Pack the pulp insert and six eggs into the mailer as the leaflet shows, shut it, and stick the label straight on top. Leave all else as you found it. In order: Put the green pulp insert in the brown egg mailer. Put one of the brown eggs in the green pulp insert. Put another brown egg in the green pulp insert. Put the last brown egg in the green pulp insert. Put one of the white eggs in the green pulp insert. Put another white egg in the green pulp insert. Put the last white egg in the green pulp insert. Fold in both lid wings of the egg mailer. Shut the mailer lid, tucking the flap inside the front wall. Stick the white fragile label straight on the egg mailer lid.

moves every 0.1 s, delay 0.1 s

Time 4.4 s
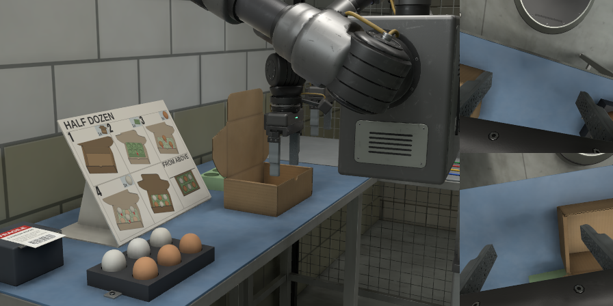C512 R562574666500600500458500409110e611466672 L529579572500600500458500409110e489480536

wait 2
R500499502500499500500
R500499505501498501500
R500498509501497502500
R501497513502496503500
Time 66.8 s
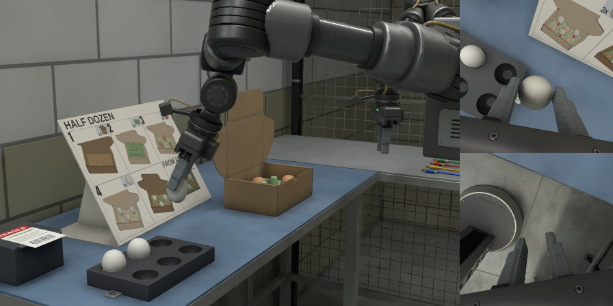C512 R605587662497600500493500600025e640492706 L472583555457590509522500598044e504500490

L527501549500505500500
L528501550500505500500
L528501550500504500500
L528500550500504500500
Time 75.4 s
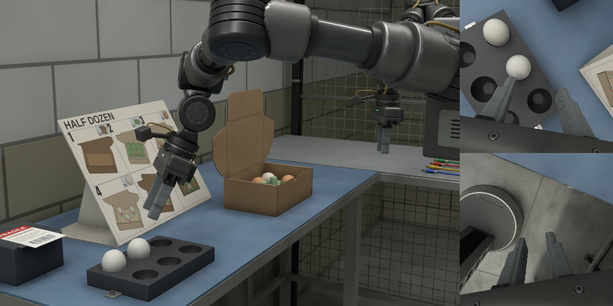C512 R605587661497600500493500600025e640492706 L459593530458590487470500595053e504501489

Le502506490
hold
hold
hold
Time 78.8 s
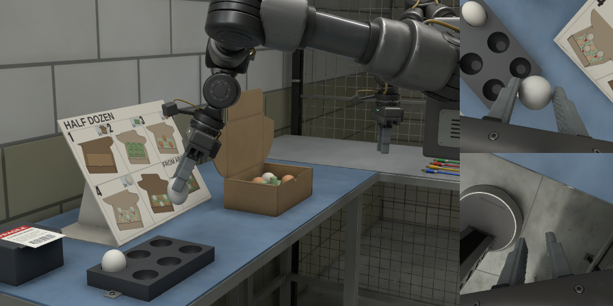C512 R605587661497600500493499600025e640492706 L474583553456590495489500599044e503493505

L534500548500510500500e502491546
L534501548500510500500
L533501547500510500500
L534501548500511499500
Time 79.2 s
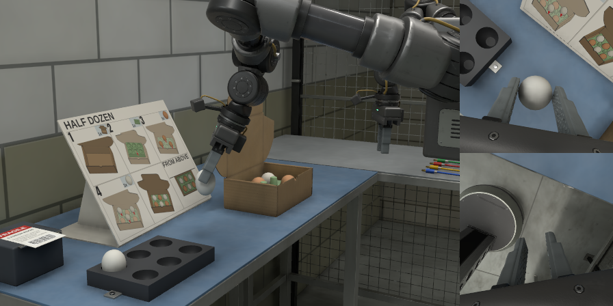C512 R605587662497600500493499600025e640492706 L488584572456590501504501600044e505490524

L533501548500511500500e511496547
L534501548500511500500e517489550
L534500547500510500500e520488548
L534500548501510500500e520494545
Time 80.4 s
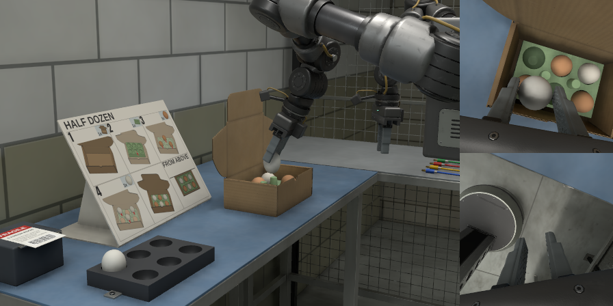C512 R605587662497600500493499600025e640492706 L526585627461590519544500590044e526489572

L509500512501503500500
hold
hold
hold
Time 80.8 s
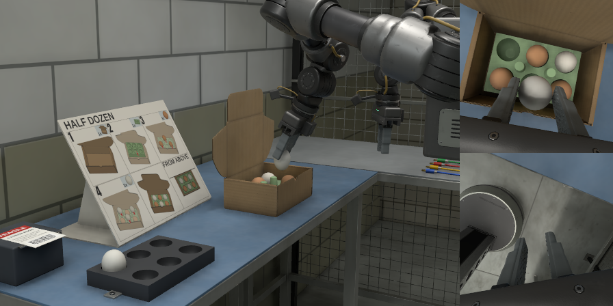C512 R605587662496600500493500600025e640492706 L531585635462590521549500587044e530491577

hold
L498517502
L495534503499500499500e498523507
L496547502e498533509
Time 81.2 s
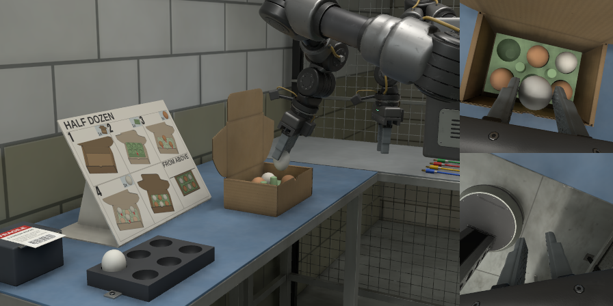C512 R605587662496600500493500600025e640492706 L531587635462590521549500587044e530492577

L497546501e499532508
L500535500
L501519500
L501507500
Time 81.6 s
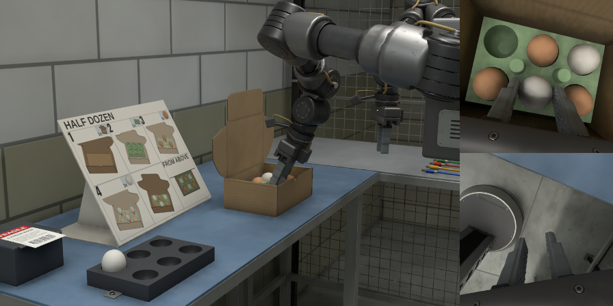C512 R605587662497600500493500600025e640492706 L530604636463591520549500587044e530505581

hold
hold
hold
hold
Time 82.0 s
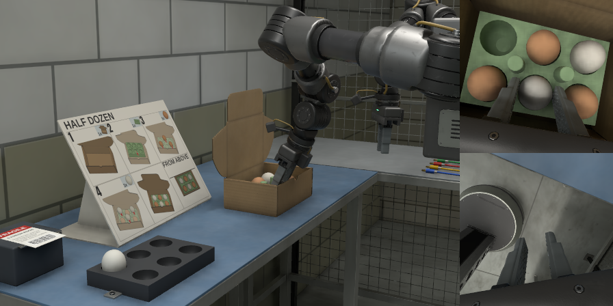C512 R605587662497600500493500600025e640492706 L530606636463591521549500587044e530506581

L500500499500500500506
hold
hold
hold
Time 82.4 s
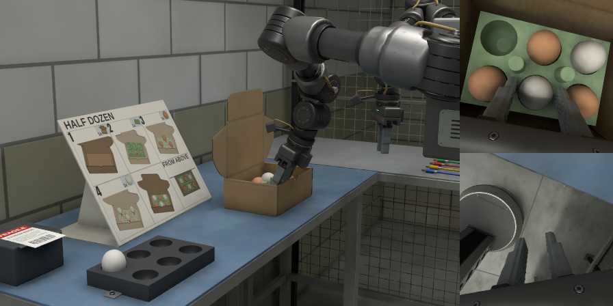C512 R605587662497600500493500600025e640492706 L530606636463591521549500587050e530506581

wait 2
L500480500
L501461500
L503452499
L503458494500500500503
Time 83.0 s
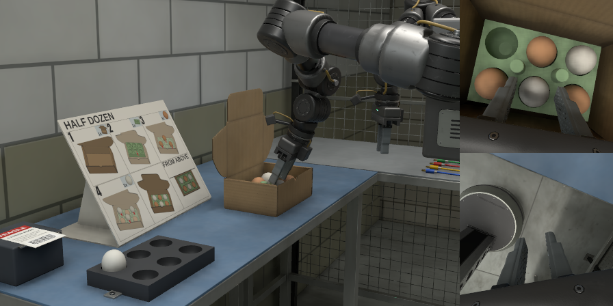C512 R605587662497600500493500600025e640492706 L530597636463590521549500587050e530497579

L490474478500496500500
L476492462500491500500e480486473
L466502452500488500500
L465503451500488500500
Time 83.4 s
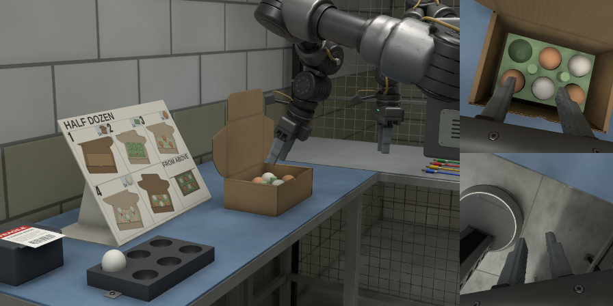C512 R605587662496600500493500600025e640492706 L527588628461590519544500590053e526492572

L466502451499489500500
L467501451499489500500
L467501451499488500500
L466502451500488500500e480497459
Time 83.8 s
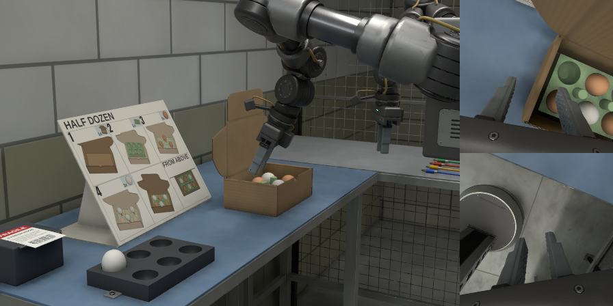C512 R605587662496600500493500600025e640492706 L513589608459590513530500595053e516491558

L466502451500488500500
L467502451500489500500
L467502451500489501500
L467502451500488501500
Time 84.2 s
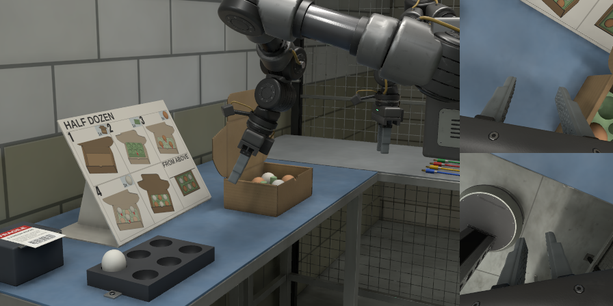C512 R605587661496600500493500600025e640492706 L500589589458590506514500599053e508491541

L467502451500488500500e491501457
L467502451499488500500
L466501451500489500500
L467501451500489500500
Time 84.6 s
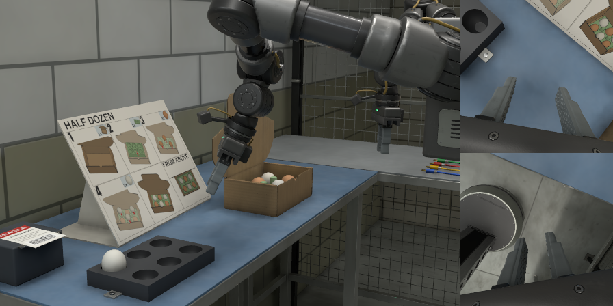C512 R605587662496600500493500600025e640492706 L485590566457590498495500600053e503492518

L467502451500488500500
L467502451500488501500
L468502452500489501500e501512459
L468501452500489501500e502514460
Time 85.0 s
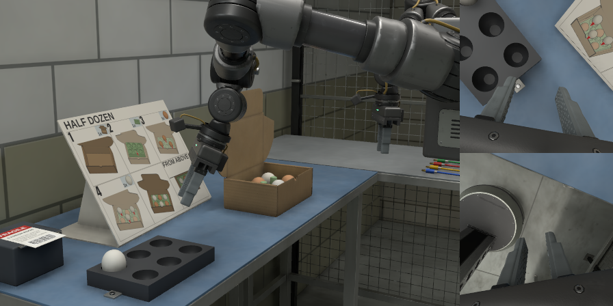C512 R605587661496600500493500600025e640492706 L473591549458590492481500598053e503495504

L468501451500488500500e503513466
L467501451500488500500e505507469
L467502451500489501500e505512471
L467502452500489501500e505514473
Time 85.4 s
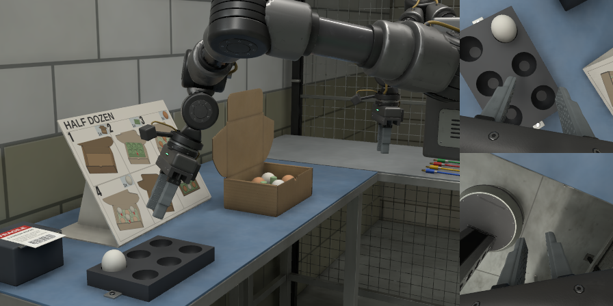C512 R605587661496600500493500600025e640492706 L459592527460590485464500593053e505500486

L468502451499488501500e504514479
L470501455500489501500e503508486
L481501471500493501500e502504492
L493500489e501503496
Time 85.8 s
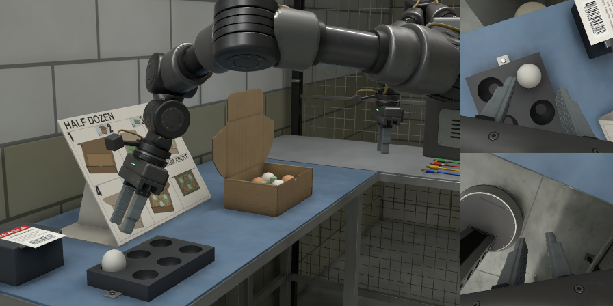C512 R605587661496600500493499600025e640492706 L448593510462590479451500587053e506504481

hold
hold
hold
hold
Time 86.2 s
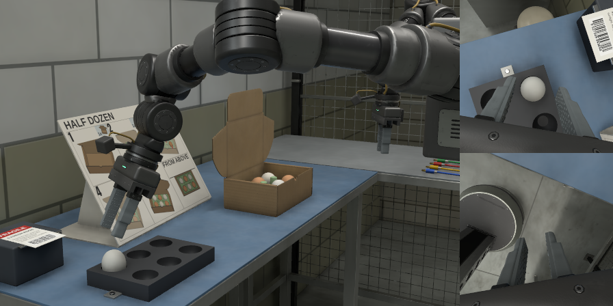C512 R605587662497600500493500600025e640492706 L446593507462590478449500586053e506505479

hold
L499500500
L499500501
hold
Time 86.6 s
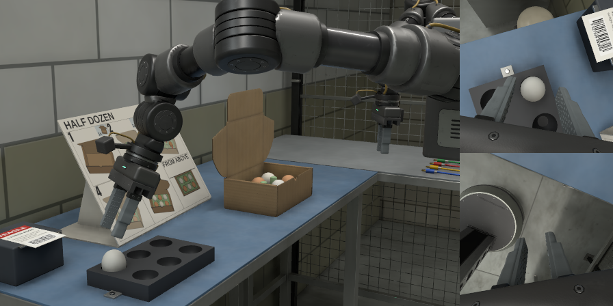C512 R605587661497600500493500600025e640492706 L446593507462590478449500586053e506505480

hold
hold
L500514499e498512500
L500527499500500499500e497518502
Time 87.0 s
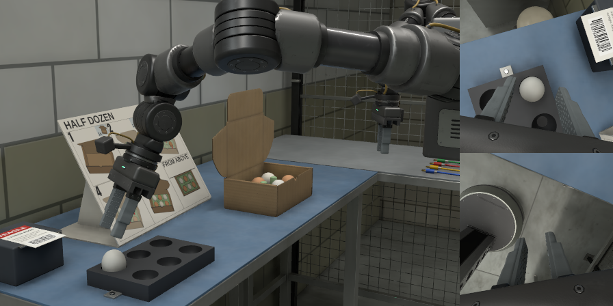C512 R605587661497600500493500600025e640492706 L445593507462590478449500586053e506505480

L500533498e497522502
L500527500e498519501
L501519500e498515501
L501511500e499510500
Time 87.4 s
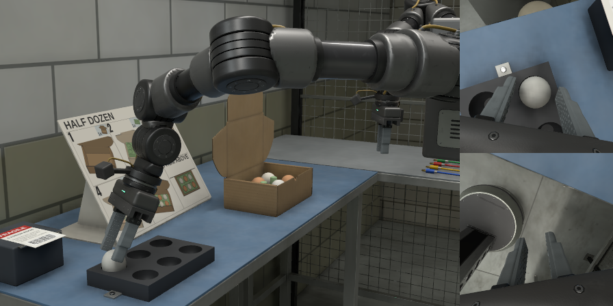C512 R605587661497600500493500600025e640492706 L446605507463590478449500586053e505513481

L500505500
hold
hold
L500500500500500500488
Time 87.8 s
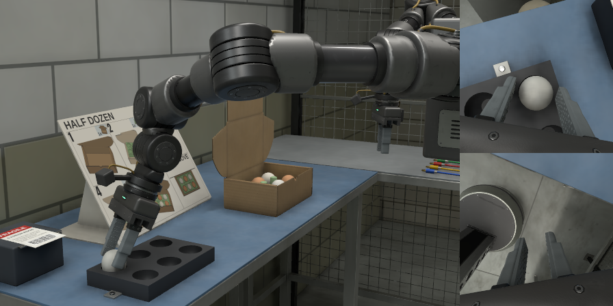C512 R605587661497600500493500600025e640492706 L445607506462590478449500586053e505515481

hold
hold
hold
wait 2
L501489500
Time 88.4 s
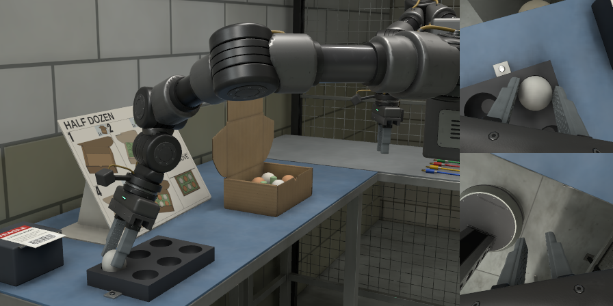C512 R605587661497600500493500600025e640492706 L445607506462590478449500586044e505515481

L501477500
L500466500
L502462503
L508460515500504500500
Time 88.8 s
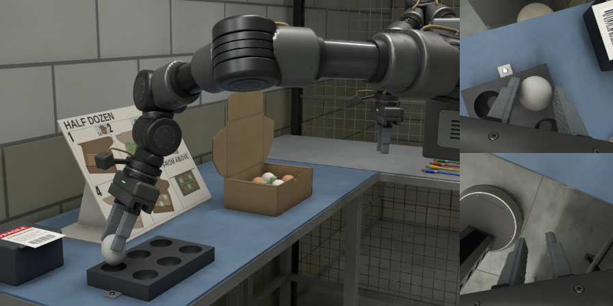C512 R605587661497600500493500600025e640492706 L446596507462590478450500586044e506510478

L515461528500509500500
L521470540499512500500e499477512
L525481547499513500500e497476520
L527491551500513500500e495482525
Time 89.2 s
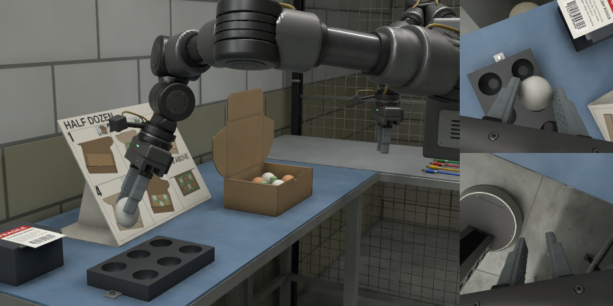C512 R605587661497600500493499600025e640492706 L452584519459590483461500592044e506504479

L528498552500512499500e494489527
L528501552500512499500e494487533
L528502552500513500500e495487537
L529501552500513500500e496489537
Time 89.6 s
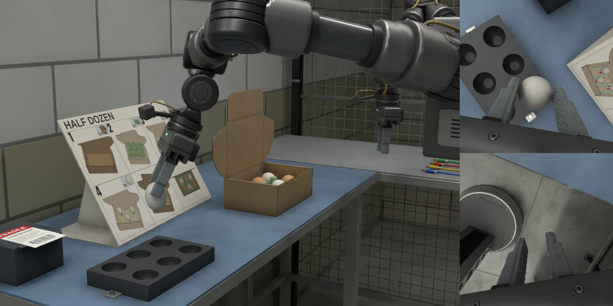C512 R605587661497600500493499600025e640492706 L464583542457590491479500598044e504496495

L529500552500513500500e497493538
L529500552500512499500e498494540
L529501551500512500500
L529501552500513500500
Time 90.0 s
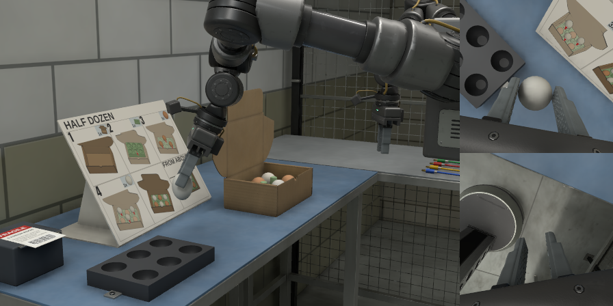C512 R605587661497600500493499600025e640492706 L475583563456590498496500600044e503494511

L529501552500513500500
L528500552501512500500
L529501552501512500500e507497543
L529501552500513500500
